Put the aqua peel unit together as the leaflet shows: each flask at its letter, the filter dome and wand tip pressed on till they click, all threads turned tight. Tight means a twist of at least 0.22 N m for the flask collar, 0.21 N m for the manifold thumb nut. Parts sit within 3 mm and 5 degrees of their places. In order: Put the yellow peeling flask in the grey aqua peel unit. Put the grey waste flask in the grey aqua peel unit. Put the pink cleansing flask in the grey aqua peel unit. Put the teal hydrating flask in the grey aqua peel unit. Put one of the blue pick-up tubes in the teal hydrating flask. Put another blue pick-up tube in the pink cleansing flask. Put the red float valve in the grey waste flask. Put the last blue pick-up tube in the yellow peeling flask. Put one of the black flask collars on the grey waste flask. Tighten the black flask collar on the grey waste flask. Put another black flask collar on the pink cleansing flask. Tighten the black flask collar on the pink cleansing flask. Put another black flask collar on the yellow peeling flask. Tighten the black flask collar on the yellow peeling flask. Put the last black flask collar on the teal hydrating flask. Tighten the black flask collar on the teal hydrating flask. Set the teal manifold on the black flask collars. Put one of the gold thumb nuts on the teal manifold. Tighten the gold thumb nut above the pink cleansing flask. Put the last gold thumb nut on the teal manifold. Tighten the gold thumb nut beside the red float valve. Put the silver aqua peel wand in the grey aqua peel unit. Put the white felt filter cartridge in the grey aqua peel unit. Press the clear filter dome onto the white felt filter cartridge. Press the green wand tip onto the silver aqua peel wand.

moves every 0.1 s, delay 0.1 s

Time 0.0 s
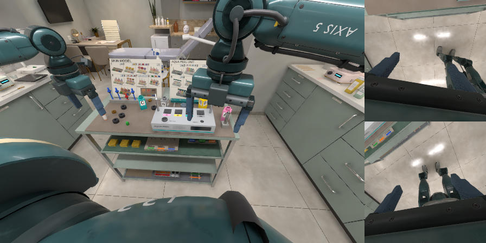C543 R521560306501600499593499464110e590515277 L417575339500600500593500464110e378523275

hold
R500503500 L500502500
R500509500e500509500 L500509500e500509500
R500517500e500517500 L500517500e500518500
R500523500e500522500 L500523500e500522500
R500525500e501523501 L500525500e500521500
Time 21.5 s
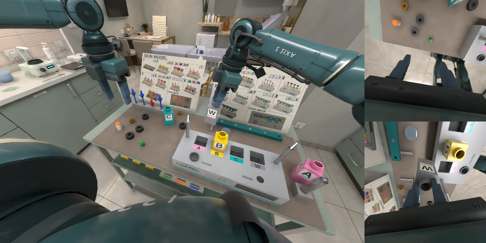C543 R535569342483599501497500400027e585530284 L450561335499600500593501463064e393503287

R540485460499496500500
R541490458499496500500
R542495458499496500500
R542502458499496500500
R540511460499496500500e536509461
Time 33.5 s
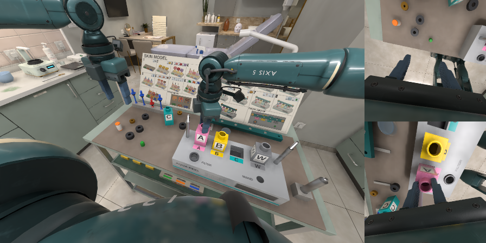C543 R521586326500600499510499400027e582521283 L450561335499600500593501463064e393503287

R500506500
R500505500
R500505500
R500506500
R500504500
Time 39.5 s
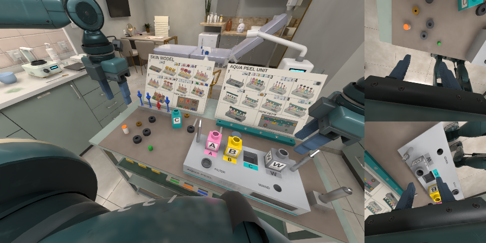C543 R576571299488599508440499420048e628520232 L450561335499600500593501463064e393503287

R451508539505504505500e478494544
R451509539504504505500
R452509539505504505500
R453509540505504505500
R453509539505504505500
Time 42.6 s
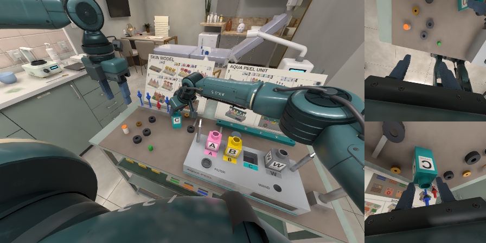C543 R493598367469587539422500438048e560539290 L450561335499600500593501463064e393503287

R500500500
hold
hold
hold
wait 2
R501490499500498500500
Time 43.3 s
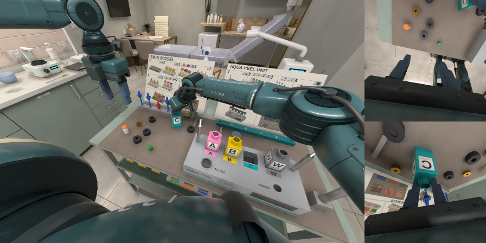C543 R493598367469587539422500438027e560539290 L450561335499600500593501463064e393503287

R505478496500495500500
R514466488500491500500
R523461479499488500500
R531460474499486500500
R535463470500485500500
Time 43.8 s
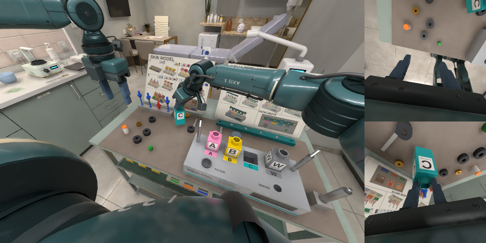C543 R499585362465587535430500429027e570532288 L450561335499600500593501463064e393503287

R537467468500485501500
R538469467499485501500
R539470467499485500500
R539471466499485500500e538491475
R540473466499485500500
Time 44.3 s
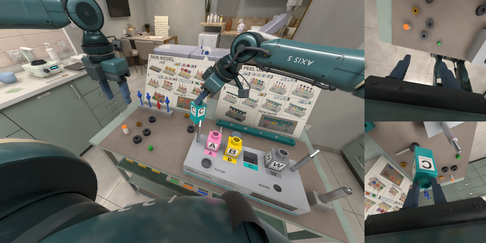C543 R519567345456586524452500412027e595525278 L450561335499600500593501463064e392503287

R541474465499485500500
R542478464499485500500
R543481463500485500500
R544489463500485500500
R544498463499485500500
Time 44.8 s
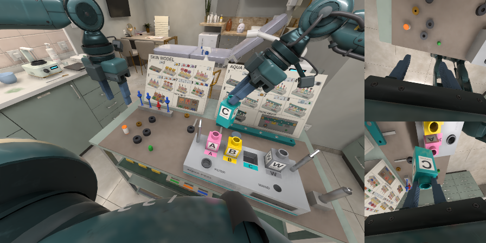C543 R541554326451586511477500403027e614524262 L450561335499600500593501463064e392503287

R541515465499485500500
R535531470499485500500e520519474
R524545479499485500500e514520481
R513550488499486500500e507524493
R506544494499490500500e503521499
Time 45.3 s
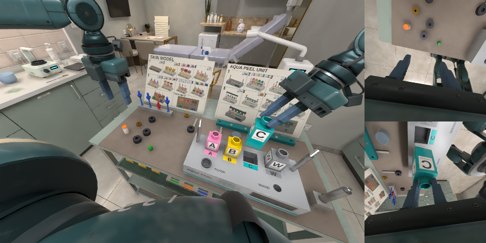C543 R560565309449586497505499400027e625533248 L450561335499600500593501463064e392503287

R503531497500495499500e501513500
R501516499e500504500
R500505500500500500500e500502500
hold
hold
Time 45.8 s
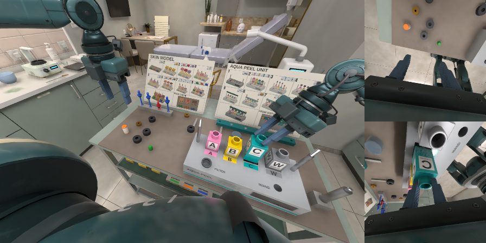C543 R562579308450586492514499401027e626539247 L450561335499600500593501463064e393503287

hold
R499501500
R499503500
R500505500
R500506500
R500506500
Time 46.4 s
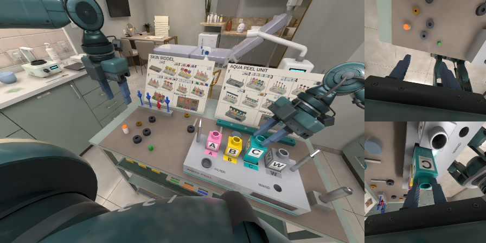C543 R562580308450586492514499401027e626540247 L450561335499600500593501463064e393503287

R500500500
hold
hold
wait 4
R500500499
R500499498
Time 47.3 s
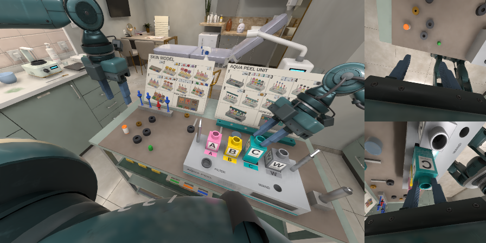C543 R561580308450586492514499401027e626540247 L450561335499600500593501463064e393503287

R500501499
R500503500
R500505500
R500508500
R500500500
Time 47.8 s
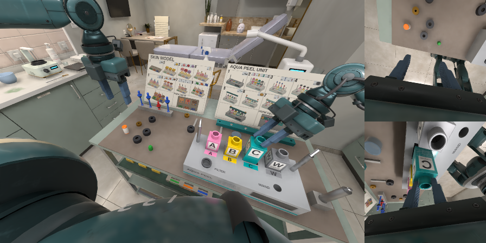C543 R562580307450586492514499401027e627540247 L450561335499600500593501463064e393503287

hold
hold
hold
hold
hold
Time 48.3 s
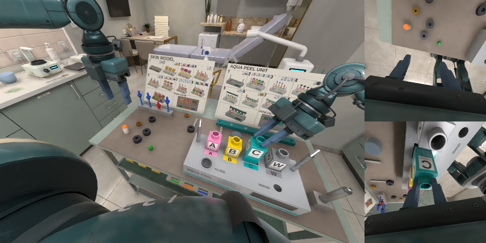C543 R562580307450586492514499401027e627540247 L450561335499600500593501463064e393503287

R500500501
R499499501
R499500501
R500502501
R500505500
R500507500
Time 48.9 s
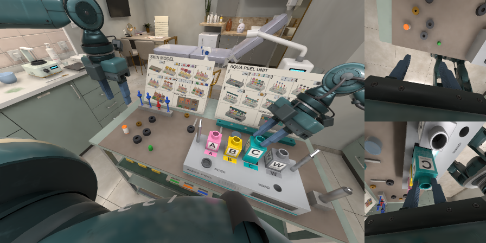C543 R561580308450586492514499401027e626540247 L450561335499600500593501463064e393503287

R500500500
hold
hold
hold
hold
hold
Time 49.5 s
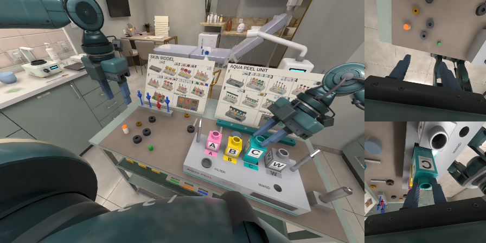C543 R561580308450586492514499401027e626540247 L450561335499600500593501463064e393503287

hold
R501500500
R502500500
R501502500
R500504500
R500507500
R500500500
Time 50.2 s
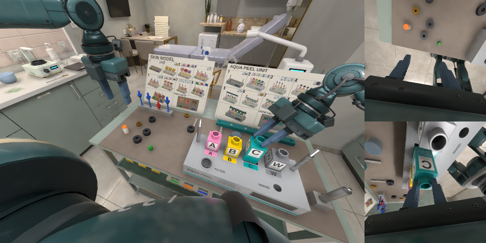C543 R562580308450586492514499401027e627541247 L450561335499600500593501463064e393503287

hold
hold
hold
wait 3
R499499500
hold
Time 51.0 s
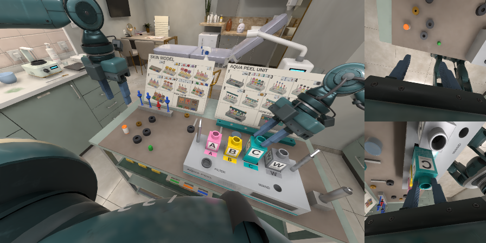C543 R562580307450586492514499401027e626541247 L450561335499600500593501463064e393503287

R499502499
R500505499
R500506500
R500500500
hold
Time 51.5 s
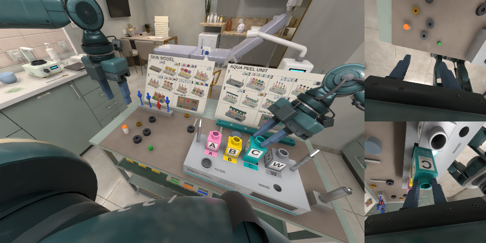C543 R561580308450586492514499401027e627541247 L450561335499600500593501463064e393503287

hold
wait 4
R501499501
hold
R501502501
R501505500
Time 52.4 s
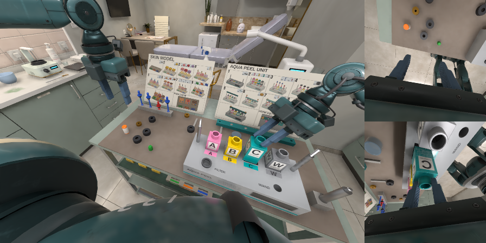C543 R562580307450586491514498401027e626541247 L450561335499600500593501463064e393503287

R500506500
R500500500
hold
hold
hold
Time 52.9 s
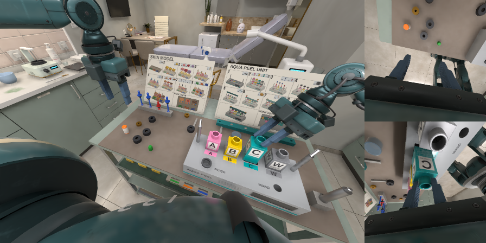C543 R562580307450586492514499401027e626541247 L450561335499600500593501463064e393503287

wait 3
R499499499
R499500498
R499502498
R500504499
R500507500
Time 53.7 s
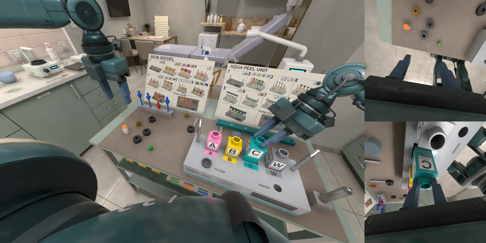C543 R561580307450586492514499401027e627541247 L450561335499600500593501463064e393503287

R500500500500500500500
hold
hold
hold
hold
hold
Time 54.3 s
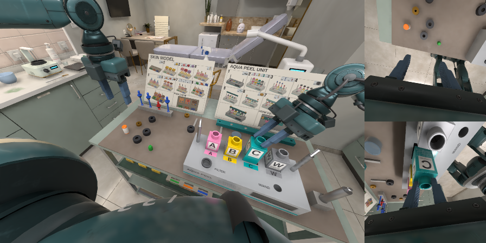C543 R561580307450586492514499401027e627541247 L450561335499600500593501463064e393503287

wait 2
R502499500
R502501500
R501503501
R500506500
R500500500
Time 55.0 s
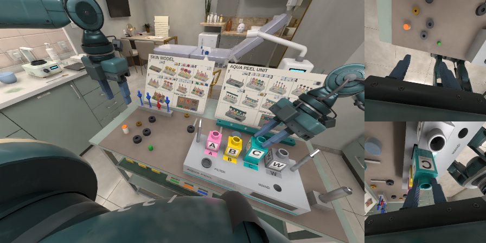C543 R562580307449586492514499401027e627541247 L450561335499600500593501463064e393503287

hold
hold
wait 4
R500500501
R500499503
R500501503
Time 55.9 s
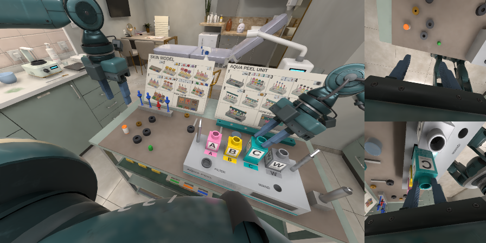C543 R562580307450586492514499401027e627541247 L450561335499600500593501463064e393503287

R500503501
R500506500
R500508500
R500500500
hold
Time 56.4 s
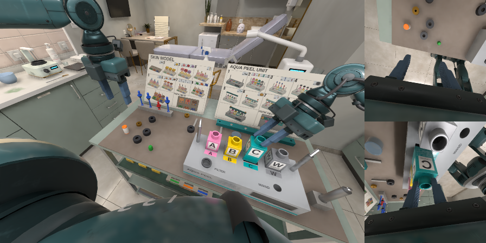C543 R562580308449586492514500401027e627542247 L450561335499600500593501463064e393503287

hold
hold
hold
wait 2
R498499500
R497500500
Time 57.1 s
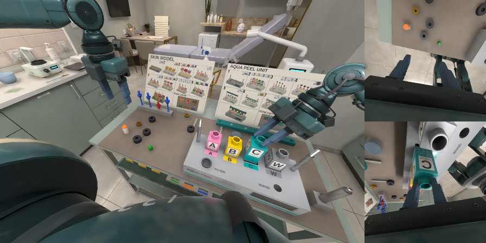C543 R562580308450586492514499401027e627541247 L450561335499600500593501463064e393503287

R498502501
R500505500
R500507500
R500500500
hold
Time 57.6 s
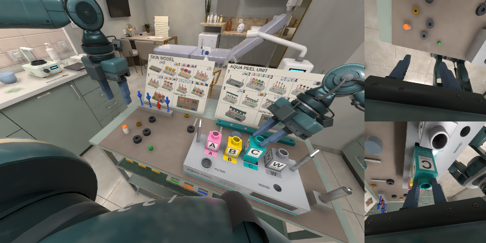C543 R561580308449586492514500401027e627542248 L450561335499600500593501463064e393503287

hold
R500500500
hold
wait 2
R500500499
R499500498
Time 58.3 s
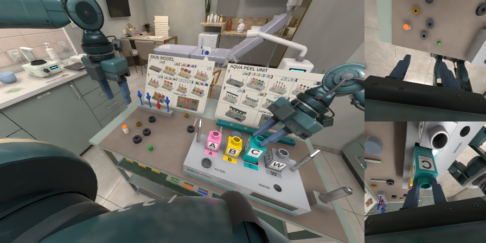C543 R561580308450586492514499401027e626541248 L450561335499600500593501463064e393503287

R499502498
R500504499
R500506499499499500500
R500500500500500500500
R500500500500500499500
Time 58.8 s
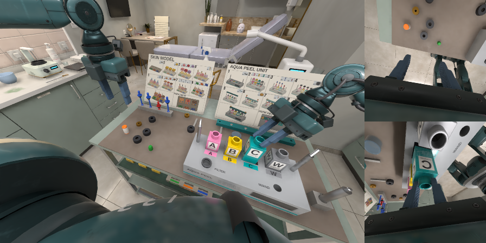C543 R561580307449586492514499401027e627542247 L450561335499600500593501463064e393503287

hold
hold
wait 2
R500500499499500500500
R500499498
R499500498
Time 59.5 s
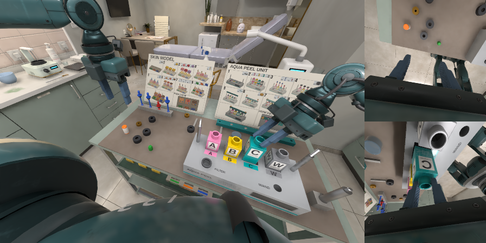C543 R561580307450586492514499401027e626542247 L450561335499600500593501463064e393503287

R499502499
R500504500
R500507500
R500500500
hold
